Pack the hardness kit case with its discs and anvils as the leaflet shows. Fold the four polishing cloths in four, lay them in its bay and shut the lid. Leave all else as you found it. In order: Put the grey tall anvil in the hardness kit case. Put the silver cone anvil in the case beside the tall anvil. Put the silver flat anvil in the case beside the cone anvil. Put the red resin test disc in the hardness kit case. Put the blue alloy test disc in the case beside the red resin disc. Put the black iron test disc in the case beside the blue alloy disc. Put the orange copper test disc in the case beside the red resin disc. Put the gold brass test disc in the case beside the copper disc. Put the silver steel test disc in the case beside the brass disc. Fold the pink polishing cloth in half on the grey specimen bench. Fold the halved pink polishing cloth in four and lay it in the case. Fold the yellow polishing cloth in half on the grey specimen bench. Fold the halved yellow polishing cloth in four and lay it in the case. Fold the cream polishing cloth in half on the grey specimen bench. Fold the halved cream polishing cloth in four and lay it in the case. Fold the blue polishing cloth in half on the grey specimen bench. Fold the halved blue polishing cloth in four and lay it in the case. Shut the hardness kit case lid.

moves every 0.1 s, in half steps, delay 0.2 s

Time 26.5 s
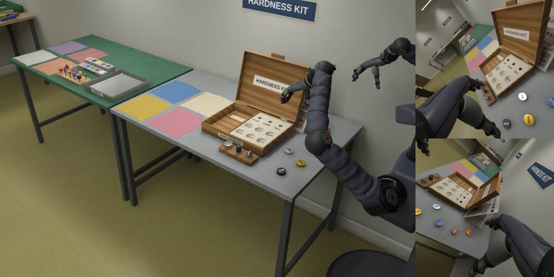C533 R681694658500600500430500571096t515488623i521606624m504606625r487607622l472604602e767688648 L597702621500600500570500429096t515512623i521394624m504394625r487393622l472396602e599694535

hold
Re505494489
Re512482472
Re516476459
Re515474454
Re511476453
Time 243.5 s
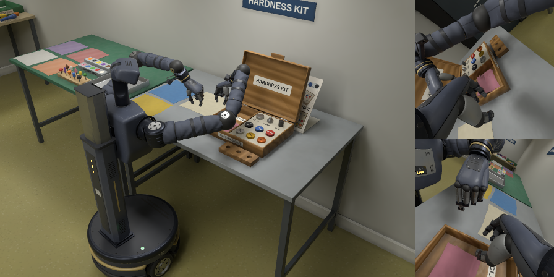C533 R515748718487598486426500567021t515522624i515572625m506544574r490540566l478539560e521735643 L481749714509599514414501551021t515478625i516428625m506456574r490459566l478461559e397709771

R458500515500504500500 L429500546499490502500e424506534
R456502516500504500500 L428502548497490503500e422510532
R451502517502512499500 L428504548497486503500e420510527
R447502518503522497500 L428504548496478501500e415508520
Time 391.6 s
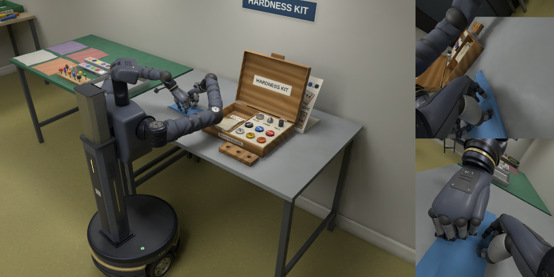C533 R474780763486598485425499566011t515528625i515563626m507544574r490540566l478539560e507750680 L462780749514598515425501566013t515473624i515432625m507456574r490459566l478461560e365733790

Rt499506500i501493500 Lt500495500i500505500
Rt499506500i501492499 Lt501495500i501505500
Rt499508499i501491498 L500504500t501495500i501506500
Rt499508498i501490497 Lt501495500i501506500
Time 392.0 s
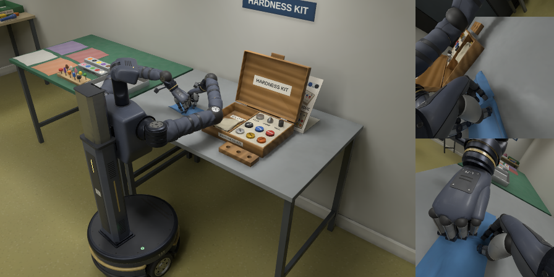C533 R474780763486598485425499566003t516533625i516557627m507544574r490540566l478539560e507750680 L462780749515598515425501566006t514468625i515438626m507456574r490459566l478461560e365733790

Rt500517495i503482494m500500498r500501498l501500498 Lt500494500i501506500
Rt502524491i505475490m500500497r500500497 Lt500494500i501507500
Rt502527489i505472488m500500497r500500497l501500497 Lt500494500i501507499
Rm500500497r500500497 Lt500492499i501508498
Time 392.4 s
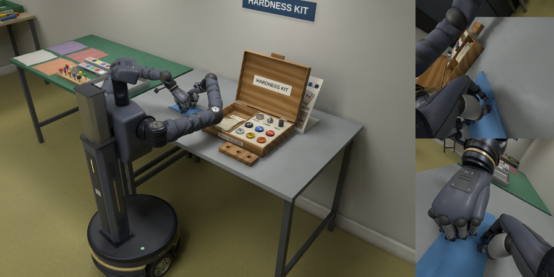C533 R474780763486598485425499566002t516533626i516556627m507544573r490540565l478539559e507750680 L462780749515598515425501566000t515463625i516443626m507456574r490459566l478461560e365733790

Ri504477489m500500497r500500497l501500497 Li500504499
Rm500500497r500500497 Lt501492497i502509497l501500499
Rt500523491i504477489m500500497r500500497l500500498 Lt502484494i503518494m500500497r500500497l501500498
Rm500500497r500501497l500500498 Lt503476490i505526489l501500497
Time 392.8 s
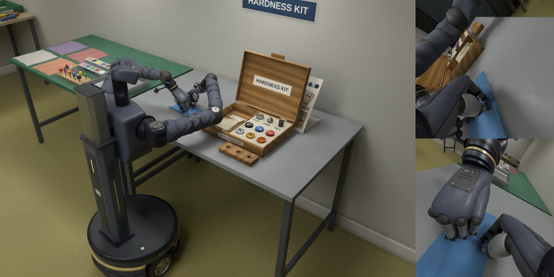C533 R474781763486598485425499566000t518537625i517552626m507544569r490540561l479539555e507750680 L462780749515598515425501566000t515460626i516444627m506456574r490459566l478461560e365733790

Rm500500497l500500498 Lt503475489i505526488m500500497r500500497
Rm500500497r500501498l500501498 Lm500500497r500500497l501500497
Lm500500497r500500497
Rm500501498r500501499l500501499 Lm500500497r500500497l500500498
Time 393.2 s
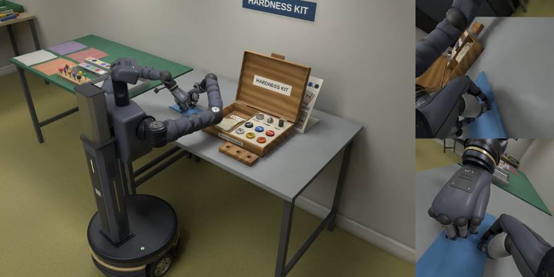C533 R474780763486598485425499566000t517537625i517552626m507544565r490541558l479539553e507750680 L462780749515598515425501566000t515460625i516446626m507456571r490460563l479461557e365733790

Rl500501499 Li505526489m500500497r500500497l500500498
Rr499501499 Lm500500497l500500498
R502502501r499501499l500501499 L499502502m500500497r500499497l500499498
R502498501r500501499 L499498502m500500497
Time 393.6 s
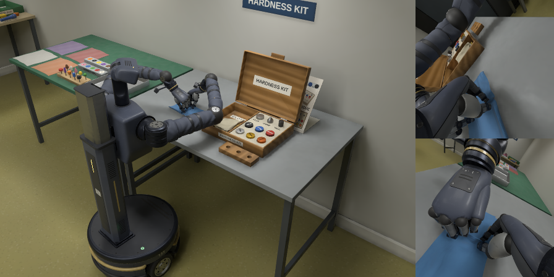C533 R474780763486598485425499566000t517537625i517552626m507545563r490542557l478541551e507750680 L462780749515598515425501566000t515461625i516446626m507456567r491460559l479461554e365733790

R501490502 L499490502m500499498l500499499
R500484500r500501500 L500484500m500499498r499499499l500499499
R498480499 L501480498
R500478500 L501478498r499499499l500499499
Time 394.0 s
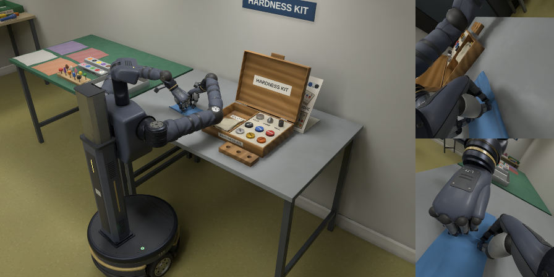C533 R474780763486598485425499566000t517537625i517552626m507545562r490542556l478542551e507749680 L462780749514598515425501566000t515461625i516447626m507456564r491459557l479460552e365732790

R500478500e499480502 L500478500r500498499e501494498
R500478500 L500478500e501486496
R500478500 L500478500r500499500e499482496
R500482500 L500482500e499488498
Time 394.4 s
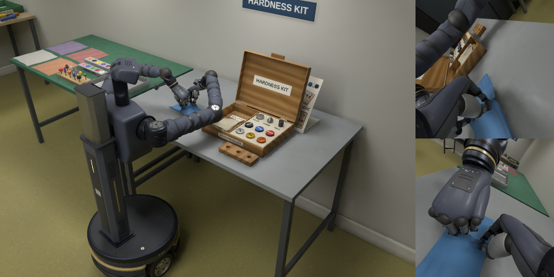C533 R474775763486598485425500566000t517537625i517552626m507545562r490543556l478542551e507745680 L462775749514598515425501566000t515461625i516447626m507455563r490457556l478458551e365730790

R500486500 L500488500
R500490500 L500490500
hold
hold
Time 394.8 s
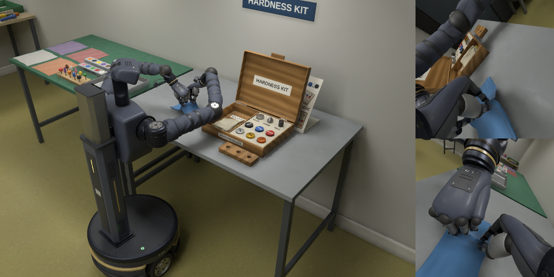C533 R474771763486598485425499566000t517537625i517552626m507545562r490543556l478542551e506744681 L462771749514598515425501566000t515461625i516447626m507455563r490457556l478458551e365728789

hold
R500494500 L500492500
R500484500 L501484498
R500472500 L501472498
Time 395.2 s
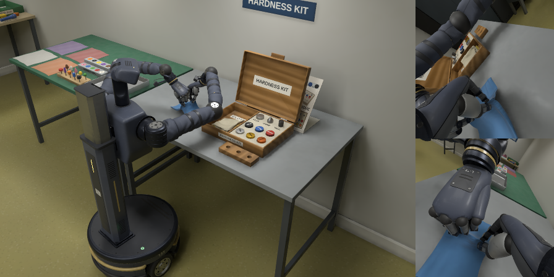C533 R474771763486598485425499566000t517537625i517552626m507545562r490543556l478542551e506744681 L462770749514598515425501566000t515461625i516447626m507455563r490457556l478458551e365728789

R500464500 L498464499
R500456500 L498458499
R500452500 L500454500
R500452500 L501452498
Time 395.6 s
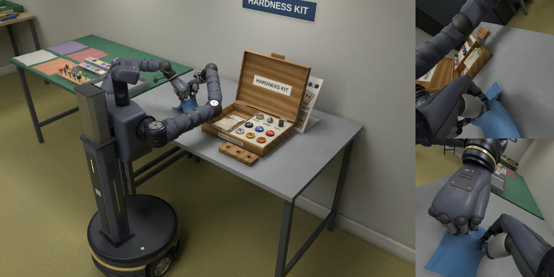C533 R474764763486598485425499566000t517537625i517552626m507545562r490543556l478542551e506741681 L462764749514598515425501566000t515461625i516447626m507455563r490457556l478458551e365726789

R500452500 L501450498e505474491
R501452496 L501452496
R504452493 L504454493502500501500
R510456486 L510456486
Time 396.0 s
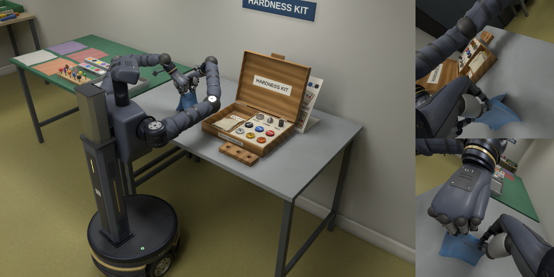C533 R474754763486598485425499566000t517537625i517552626m507545562r490543556l478542551e504735683 L462753749514598515425501566000t515461625i516447626m507455563r490457556l478458551e366722787

R518462480498498499500e500474492 L518462480
R525474472e510480480 L525474472500498500500
R528484466 L528484466
R531492463 L531492463
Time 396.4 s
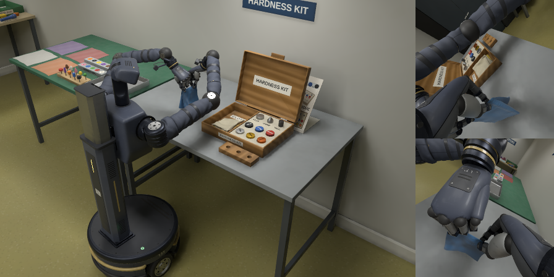C533 R477745760486598484425500566000t517537625i517552626m507545562r490543556l478542551e503730682 L465744746514598516425500566000t515461625i516447626m507455563r490457556l478458551e370717785

R531496463500498500500 L532496461500498500500
R529498465 L532498461e535482481
R529498465 L531498463e533482478
R531500463 L531500463e535488481
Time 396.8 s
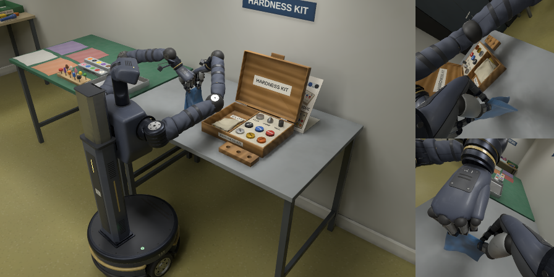C533 R484743751486598484424500565000t517537625i517552626m507545562r490543556l478542551e508730675 L473743737513598516424500565000t515461625i516447626m507455563r490457556l478458551e380712781

R533502464500498500500 L531502463500498500500e535488481
R531504465 L531502463
R528504466 L531504465
R528504468500498500500 L528504466
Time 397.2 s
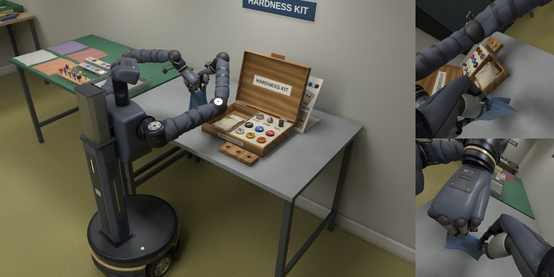C533 R491743744487598484424500565000t517537625i517552626m507545562r490543556l478542551e512731669 L479743730513598516424500565000t515461625i516447626m507455563r490457556l478458551e386710777

R527502472 L525504470500498500500
R519502478 L519502478
R513502485 L513502485
hold
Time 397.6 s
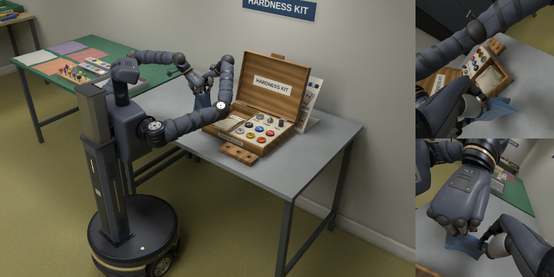C533 R497744737486598484423500564000t517537625i517552626m507545562r490543556l478542551e515733664 L485744723513598516423499564000t515461625i516447626m507455563r490457556l478458551e394708773

R501500498 L501500498
R500500500
hold
L500500500
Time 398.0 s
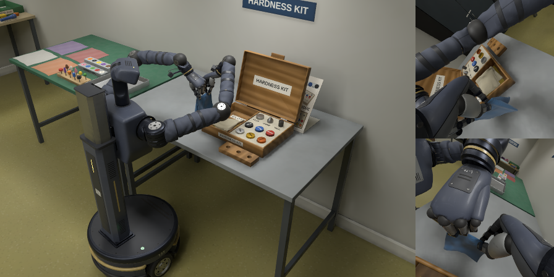C533 R498744736487598484423500564000t517537625i517552626m507545562r490543556l478542551e515734662 L486744722513598516423500564000t515461625i516447626m507455563r490457556l478458551e396708772

hold
hold
hold
hold
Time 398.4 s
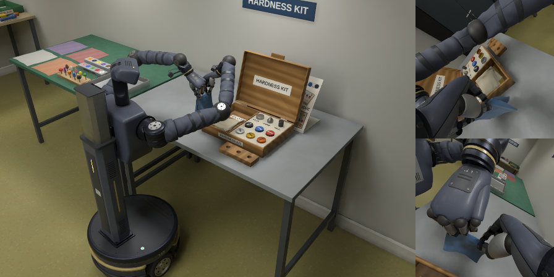C533 R498744736487598484423500564000t517537625i517552626m507545562r490543556l478542551e515734662 L486744722513598516423500564000t515461625i516447626m507455563r490457556l478458551e396708772

hold
hold
hold
hold
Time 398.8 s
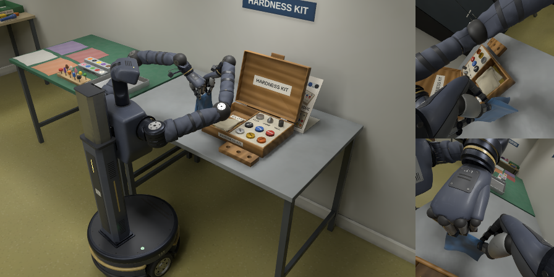C533 R498744736487598484423500564000t517537625i517552626m507545562r490543556l478542551e515734662 L486744722513598516423500564000t515461625i516447626m507455563r490457556l478458551e396708772

hold
hold
hold
hold
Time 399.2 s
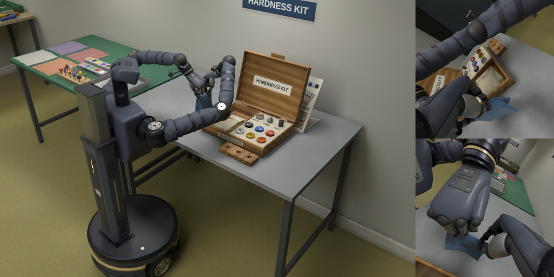C533 R498744736487598484423500564000t517537625i517552626m507545562r490543556l478542551e515734662 L486744722513598516423500564000t515461625i516447626m507455563r490457556l478458551e396708772

hold
hold
hold
hold
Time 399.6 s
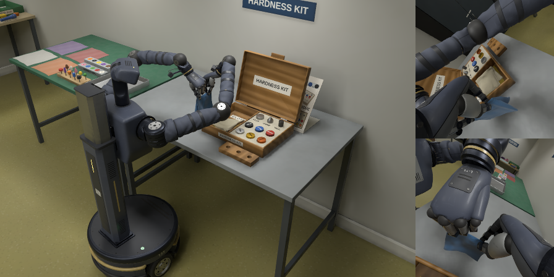C533 R498744736487598484423500564000t517537625i517552626m507545562r490543556l478542551e515734662 L486744722513598516423500564000t515461625i516447626m507455563r490457556l478458551e396708772

hold
hold
hold
hold
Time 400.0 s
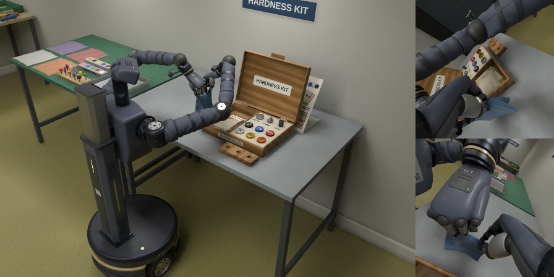C533 R498744736487598484423500564000t517537625i517552626m507545562r490543556l478542551e515734662 L486744722513598516423500564000t515461625i516447626m507455563r490457556l478458551e396708772

hold
hold
hold
R503502497 L503502497
